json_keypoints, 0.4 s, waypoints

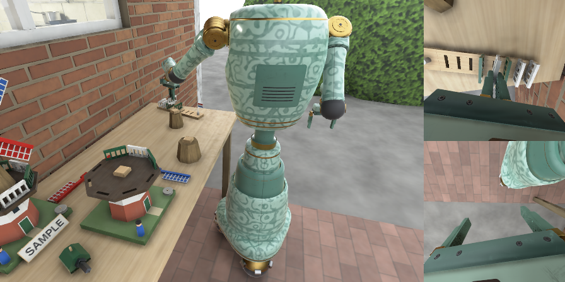R 134 -320 808, -1 0 -100, 0 100 0, 110. L 450 538 842, 2 0 -100, 58 81 1, 7. Base. Camera -1034 208 1402, 86 4 -51, 4 -100 -1
{"right": {"points": [134.6, -320.5, 927.6, 133.9, -384.9, 807.3, 133.6, -254.9, 807.9]}, "left": {"points": [447.9, 538.1, 961.8, 457.7, 548.8, 841.9, 442.0, 527.0, 841.7]}, "base": [0.0, 0.0, 0.000]}

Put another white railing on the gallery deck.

{"right": {"points": [134.3, -320.4, 927.7, 133.7, -384.8, 807.4, 133.3, -254.8, 808.0]}, "left": {"points": [386.4, 571.7, 1094.4, 396.4, 574.5, 974.4, 378.9, 564.8, 974.4]}, "base": [0.2, 0.0, -0.001]}
